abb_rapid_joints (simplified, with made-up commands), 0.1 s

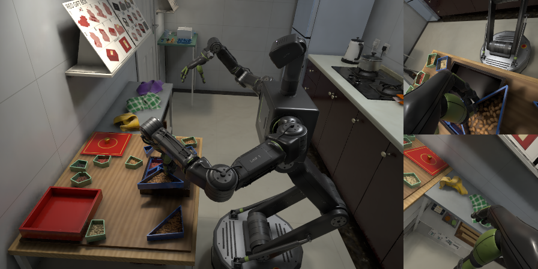R joints 43 71 -2 112 74 -101 22, 422 -413 241, 0 0 -100, 100 0 0, 96, tips 15 -12 123, 21 106 124, 4 106 125, -13 107 122, -28 104 102. L joints 79 41 -67 84 104 -102 -79, 472 210 108, 12 20 -97, 55 80 23, 0, tips 15 -38 124, 24 -51 125, 5 -52 124, -10 -41 57, -22 -41 52. Torso joints 337. Base. Camera 344 1011 798, 1 -84 -54, -100 -4 4
T_ROB_R: MoveAbsJ [43.5,70.6,-2.4,112.1,73.6,-101.2,22.1], v10, fine, tool0;
T_ROB_R: g_MoveTo 96.0;
T_ROB_R: Set_thumb [15.0,-12.0,123.1];
T_ROB_R: Set_index [21.1,105.6,124.2];
T_ROB_R: Set_middle [4.0,106.3,125.3];
T_ROB_R: Set_ring [-12.5,106.7,121.6];
T_ROB_R: Set_little [-28.1,104.4,102.2];
T_ROB_L: MoveAbsJ [78.6,41.3,-66.9,84.3,103.7,-101.8,-78.8], v10, fine, tool0;
T_ROB_L: g_MoveTo 0.0;
T_ROB_L: Set_thumb [14.9,-38.5,123.7];
T_ROB_L: Set_index [24.3,-51.3,125.4];
T_ROB_L: Set_middle [5.4,-52.5,124.3];
T_ROB_L: Set_ring [-10.0,-41.3,56.8];
T_ROB_L: Set_little [-21.6,-41.0,51.6];
Set_torso [336.8];
Set_base [0.0,0.0,0.0];

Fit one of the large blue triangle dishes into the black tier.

T_ROB_R: MoveAbsJ [43.7,70.6,-2.5,112.1,73.7,-101.3,22.1], v10, fine, tool0;
T_ROB_L: MoveAbsJ [78.5,38.5,-67.8,86.5,104.5,-103.2,-81.9], v300, fine, tool0;
T_ROB_L: Set_thumb [17.8,-58.6,115.6];
T_ROB_L: Set_index [21.3,-41.6,121.3];
T_ROB_L: Set_middle [5.3,-44.5,120.2];
T_ROB_L: Set_ring [-10.4,-42.6,56.1];
T_ROB_L: Set_little [-21.3,-40.9,51.6];
Set_base [0.0,0.1,0.0];
